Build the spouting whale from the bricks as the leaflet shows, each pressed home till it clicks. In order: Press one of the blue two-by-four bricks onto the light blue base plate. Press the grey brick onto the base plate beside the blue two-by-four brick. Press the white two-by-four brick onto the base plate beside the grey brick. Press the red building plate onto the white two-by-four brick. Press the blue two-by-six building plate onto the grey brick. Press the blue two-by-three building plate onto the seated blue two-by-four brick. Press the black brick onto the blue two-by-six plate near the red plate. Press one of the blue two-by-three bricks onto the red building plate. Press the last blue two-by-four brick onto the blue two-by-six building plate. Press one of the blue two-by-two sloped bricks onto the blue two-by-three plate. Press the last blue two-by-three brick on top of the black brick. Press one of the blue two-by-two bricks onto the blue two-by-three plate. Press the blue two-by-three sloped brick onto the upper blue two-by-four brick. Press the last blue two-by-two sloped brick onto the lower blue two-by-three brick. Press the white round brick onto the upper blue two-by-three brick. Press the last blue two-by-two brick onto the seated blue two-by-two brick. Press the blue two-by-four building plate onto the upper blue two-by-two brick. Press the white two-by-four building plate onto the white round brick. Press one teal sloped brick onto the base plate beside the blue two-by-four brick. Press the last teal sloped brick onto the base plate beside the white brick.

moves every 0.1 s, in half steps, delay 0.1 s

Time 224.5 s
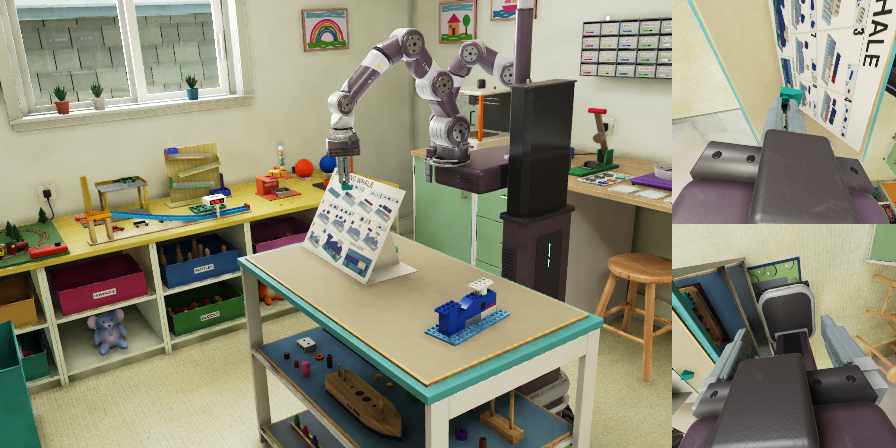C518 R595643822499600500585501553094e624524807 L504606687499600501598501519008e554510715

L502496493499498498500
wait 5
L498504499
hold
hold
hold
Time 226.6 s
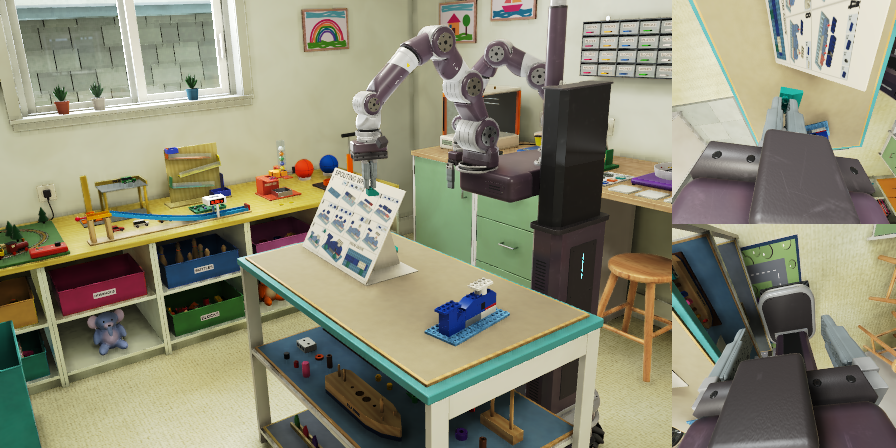C518 R615643790499600500585501553094e646524772 L525606655500600500598500520008e577510679

B430500500
B430500500
B431500500
B433500500
B436500500
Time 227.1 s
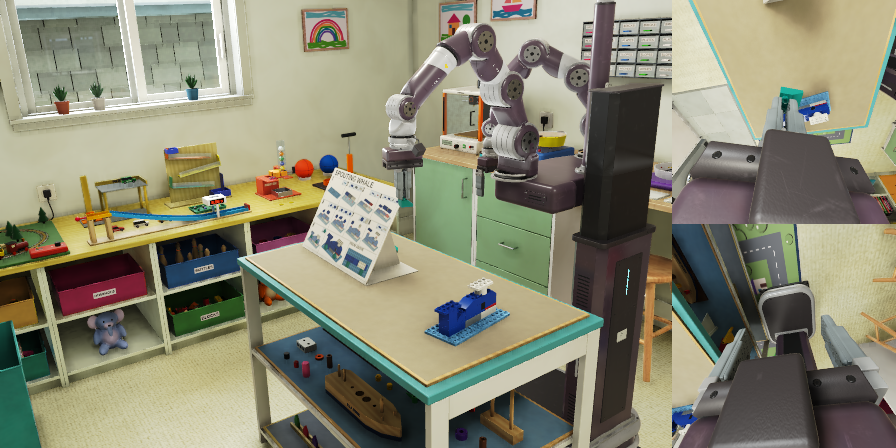C518 R635642758499600500585501553094e666524740 L545606623500600500598500520008e597510648

B441500500
B447500500
B455500500
B462500500
B470500500
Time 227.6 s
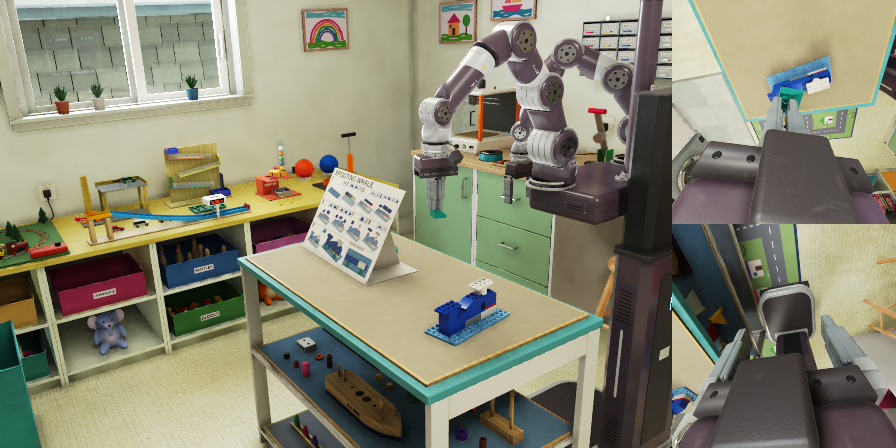C518 R650642734499600500585501553094e680524718 L560606598500600500598500520008e611510625

B479501500
B489501500
hold
hold
hold
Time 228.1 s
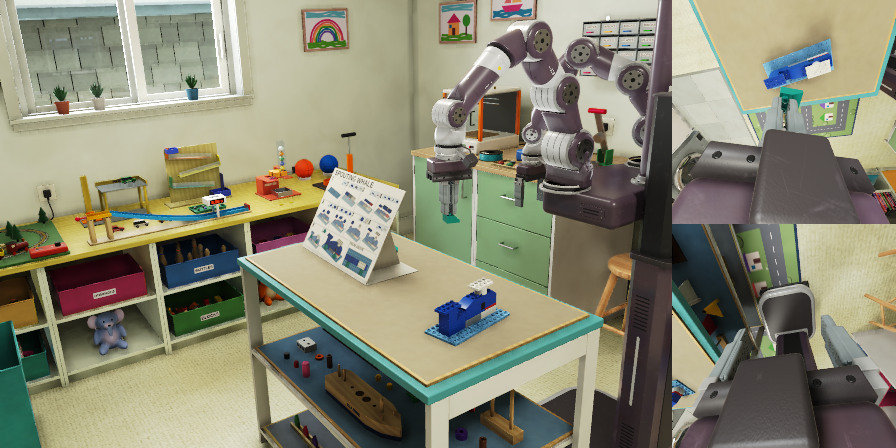C518 R654642727499600500585501553094e683524713 L564606592500600500598500520008e614510620

hold
hold
hold
hold
L502520491500496500500
